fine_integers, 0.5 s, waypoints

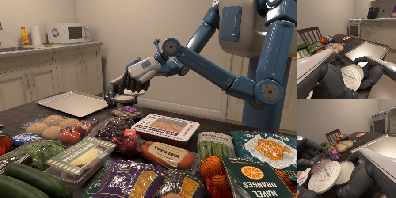R 805 82 807, -7 81 -59, 100 9 0, 90, tips 21 10 177, 33 122 178, 8 120 178, -14 61 79, -31 59 72. L 765 124 881, 12 -47 -87, -97 -25 0, 74, tips 21 -1 177, 22 -129 178, 9 -62 103, -14 -57 92, -30 -56 83. Camera 1001 1211 1195, -26 -91 -31, -96 28 0
80541,8187,80654,-15628,-17224,-8000,8992,2119,1022,17665,3325,12247,17810,836,12040,17806,-1443,6088,7906,-3125,5946,7182,76482,12355,88122,21949,-16967,5716,7367,2131,-51,17694,2154,-12897,17827,867,-6197,10267,-1372,-5700,9161,-3028,-5572,8285

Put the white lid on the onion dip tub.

80522,8161,80681,-15611,-17209,-7983,7492,2252,3336,17563,3256,11115,17802,814,10879,17670,-1478,6136,7876,-3063,5938,7176,80470,9024,86767,20325,-18513,5502,7018,2194,-336,17643,2162,-12705,17850,865,-6197,10256,-1379,-5712,9214,-2996,-5570,8277
